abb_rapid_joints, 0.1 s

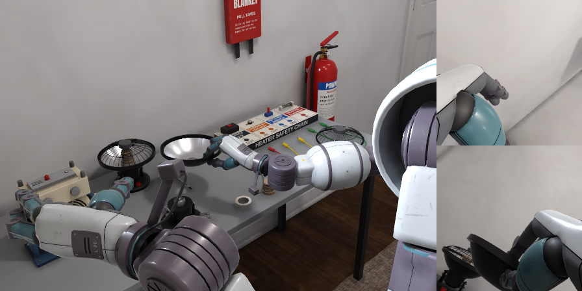R joints 43 34 -54 103 -56 -48 93, 784 -90 932, 85 4 -52, 52 2 85, 0, tips 22 48 152, 29 65 154, 3 65 154. L joints 8 28 62 138 64 -70 73, 454 549 1282, 83 -53 -20, -55 -84 -4, 119, tips 21 13 152, 30 -130 154, 6 -130 154. Torso joints 520. Base. Camera -63 813 1632, 59 -66 -47, -76 -64 -6
T_ROB_R: MoveAbsJ [42.7,33.6,-53.5,102.9,-56.1,-48.4,93.1], vmax, fine, tool0;
T_ROB_R: g_MoveTo 0.0;
T_ROB_R: Set_thumb [22.3,48.2,151.9];
T_ROB_R: Set_index [29.3,65.3,154.4];
T_ROB_R: Set_middle [2.7,64.7,154.0];
T_ROB_L: MoveAbsJ [8.5,27.9,62.2,138.3,63.8,-70.2,73.1], vmax, fine, tool0;
T_ROB_L: g_MoveTo 119.0;
T_ROB_L: Set_thumb [21.4,13.5,151.9];
T_ROB_L: Set_index [29.9,-129.6,153.6];
T_ROB_L: Set_middle [5.8,-130.1,154.5];
Set_torso [519.5];
Set_base [0.0,0.0,0.0];

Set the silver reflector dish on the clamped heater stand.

T_ROB_R: MoveAbsJ [42.8,34.1,-55.8,106.4,-55.8,-45.2,92.6], vmax, fine, tool0;
T_ROB_R: g_MoveTo 0.5;
T_ROB_R: Set_thumb [30.9,95.3,123.9];
T_ROB_R: Set_index [28.2,29.1,133.4];
T_ROB_R: Set_middle [7.5,49.8,146.0];
T_ROB_L: MoveAbsJ [8.5,28.0,62.3,138.3,63.8,-70.2,73.1], vmax, fine, tool0;
Set_base [0.1,-0.1,0.0];
